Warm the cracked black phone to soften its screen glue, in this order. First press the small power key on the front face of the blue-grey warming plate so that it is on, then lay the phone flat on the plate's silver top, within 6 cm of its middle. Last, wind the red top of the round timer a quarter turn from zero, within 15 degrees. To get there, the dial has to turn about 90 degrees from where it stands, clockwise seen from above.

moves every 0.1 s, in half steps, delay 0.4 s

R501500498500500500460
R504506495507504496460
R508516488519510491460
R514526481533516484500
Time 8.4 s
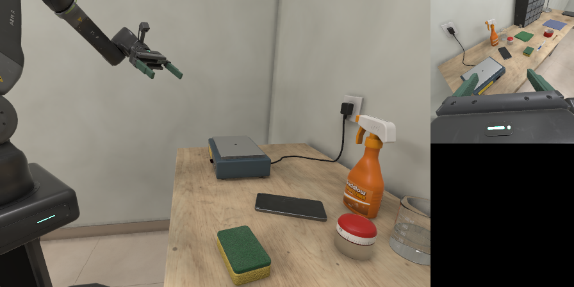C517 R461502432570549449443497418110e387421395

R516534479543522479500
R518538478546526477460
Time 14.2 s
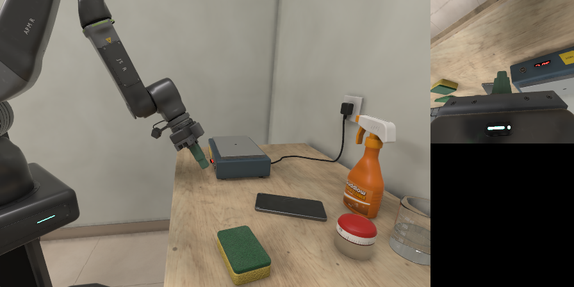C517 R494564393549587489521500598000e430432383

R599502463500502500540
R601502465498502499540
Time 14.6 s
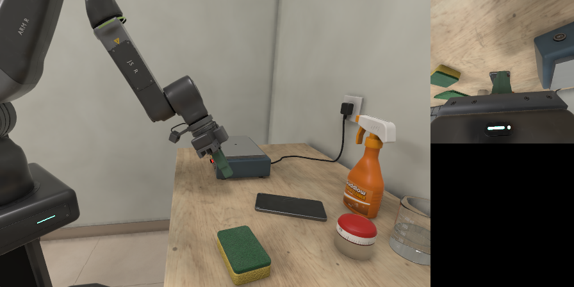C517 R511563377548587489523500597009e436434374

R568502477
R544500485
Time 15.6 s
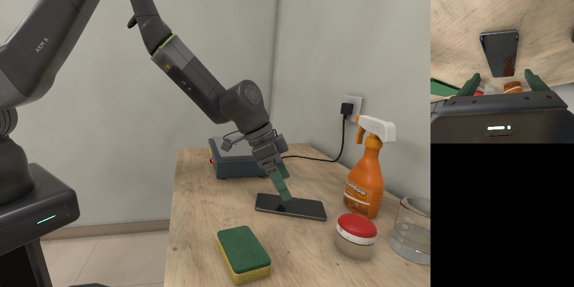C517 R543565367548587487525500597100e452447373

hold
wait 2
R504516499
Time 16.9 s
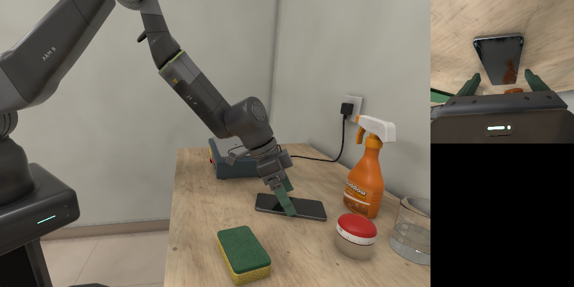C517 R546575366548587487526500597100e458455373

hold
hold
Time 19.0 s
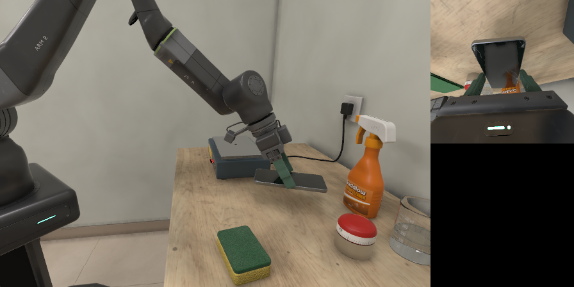C517 R545558369548587487525500597077e449445374

R491488516501486498500
R484480537501472498500
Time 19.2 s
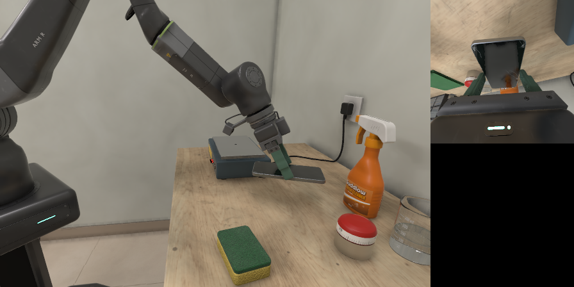C517 R544555371548587487525500597077e447443375

R477476554500460500500
R474478564500454500500
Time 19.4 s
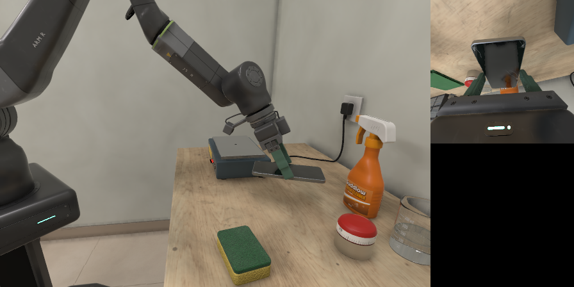C517 R544555371548587487525500597077e447443375

R474482565500452500500
R472486565500452500500
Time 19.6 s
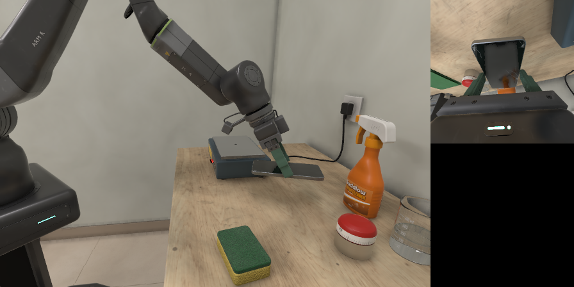C517 R543554373549586491518500598077e447442375

R471490567500452500500
R471494567500450500500
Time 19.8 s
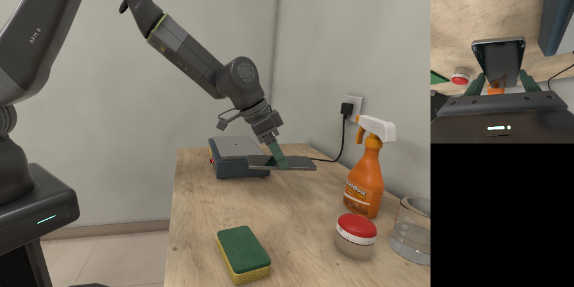C517 R541552380550587499502500600077e444440376

R468496570500448500500
R465498574500446500500
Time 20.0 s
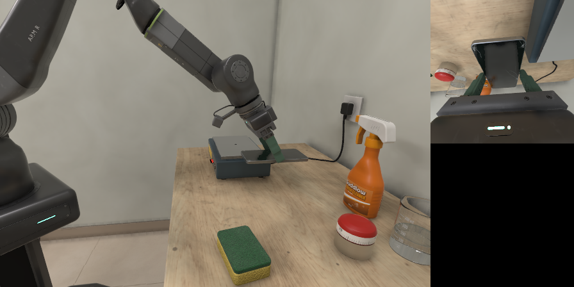C517 R538550387549587508484500599077e441438377

R465498575500444500500
R462498577500444500500
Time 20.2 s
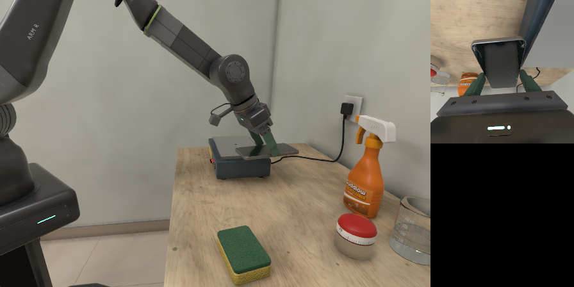C517 R535550394547586517466500594077e439437378

R462496577500444500500
R461498574499444502500
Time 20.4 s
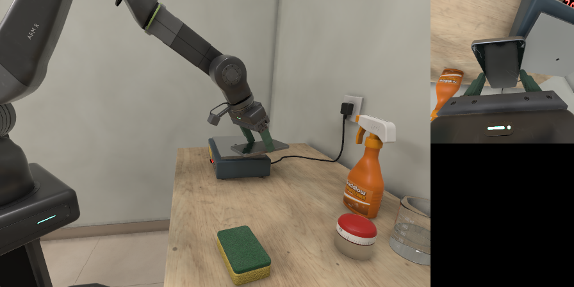C517 R532550402543586526448500586077e438436379

R462506571499442502500
R466512563500444500500
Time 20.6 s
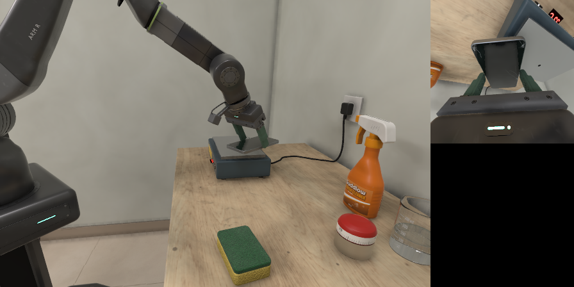C517 R528550411537586534431500573077e438436380

R475520547500454500500
R479528532502464501500
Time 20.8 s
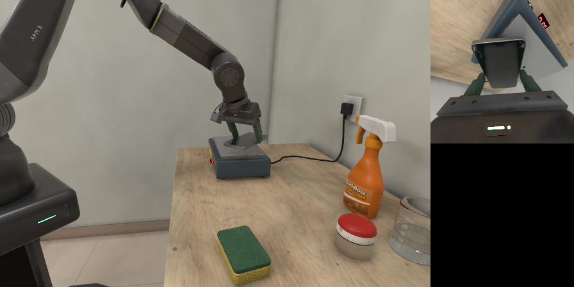C517 R524549420529587541418500557077e437437382

R488526513502480501500
R495518503500492500500
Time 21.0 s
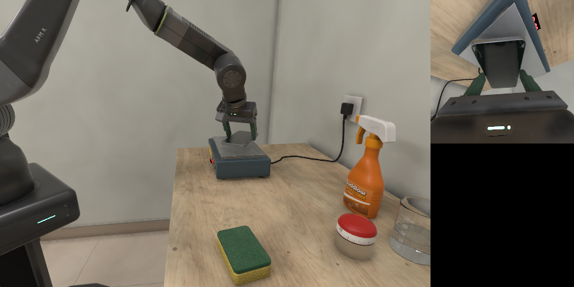C517 R520551427519587546407500537077e439438384

R499508498
hold
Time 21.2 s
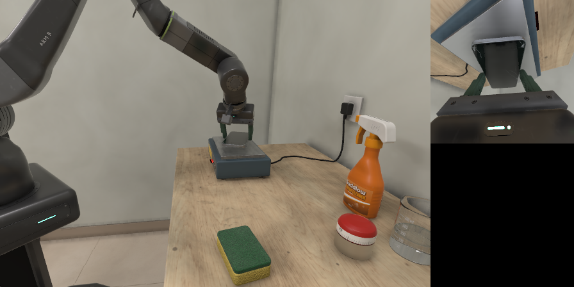C517 R518553432511587548402500522077e441441387

hold
hold
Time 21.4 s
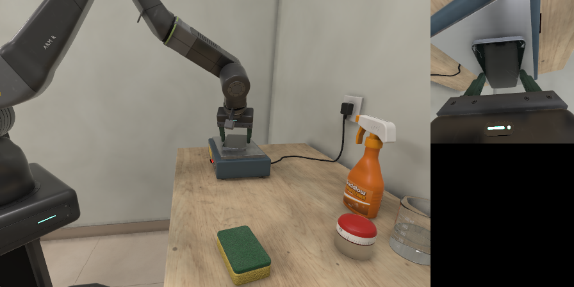C517 R517556434508586550401500516077e443443388

hold
R496500499500500500519
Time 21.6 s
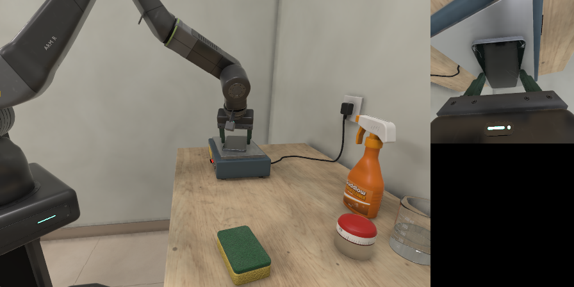C517 R517557433507587549401500515077e444444388

hold
hold
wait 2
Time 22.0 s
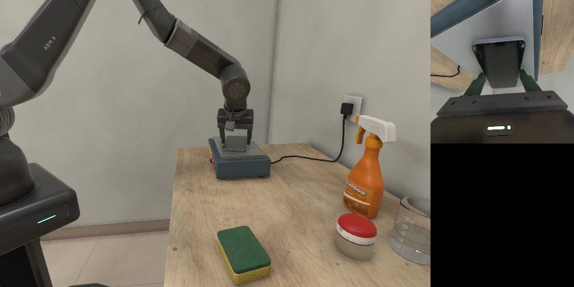C517 R517557433508587549401500515077e444444388

hold
hold
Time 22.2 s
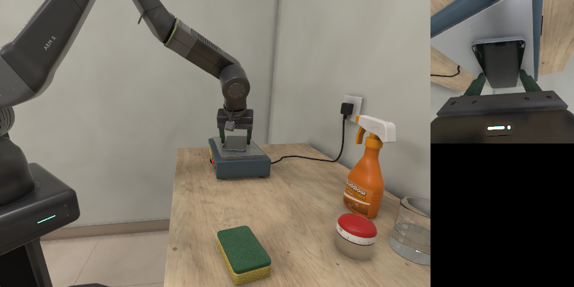C517 R517557433508587549401500515077e444444388

hold
R502472494
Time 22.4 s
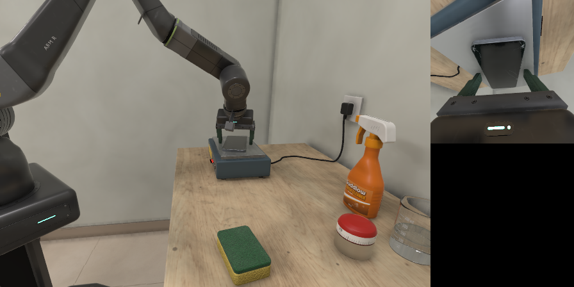C517 R517557433508587549401500515096e444444388

R506448485500502500500
R518454455495508503500
R535474425488512505500
R544490406486516506500
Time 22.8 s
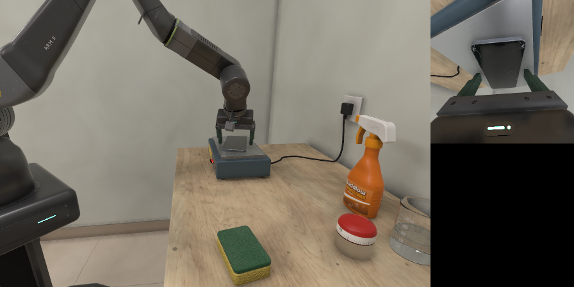C517 R517557433507587549401500515096e444444388

R545498402486516506500
R546502401486516506500
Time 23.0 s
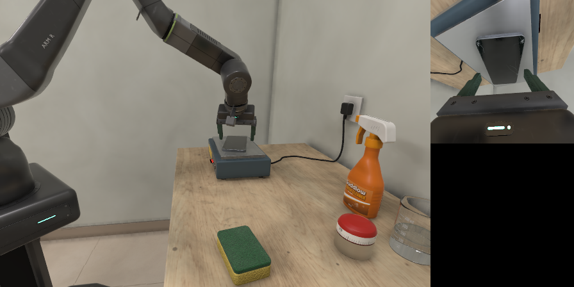C517 R518552432508587549401500516096e442442386

R546502401486516505500
R544502400488516505500
